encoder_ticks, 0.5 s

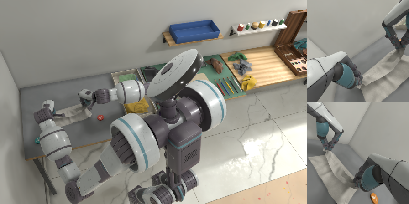R joints 65 20 -76 102 9 -71 66, 674 137 90, 18 6 -98, 95 25 19, 0, tips 19 51 153, 31 59 154, 5 63 156. L joints 26 26 2 102 39 -65 -15, 708 346 88, 17 -5 -98, -93 31 -18, 0, tips 21 -51 154, 31 -60 154, 4 -62 155. Torso joints 524. Base. Camera -381 511 1531, 45 -42 -78, -58 -81 10
2782,2279,1180,3205,2147,1238,2798,0,19,51,153,31,59,154,5,63,156,2341,2346,2072,3207,2494,1310,1874,0,21,-51,154,31,-60,154,4,-62,155,524,0,0,2048

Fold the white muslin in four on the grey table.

2741,2280,1160,3222,2070,1241,2831,1,25,83,139,28,39,144,7,50,148,2277,2339,2101,3223,2517,1365,1840,0,25,-84,139,28,-40,145,6,-52,149,524,0,0,2048
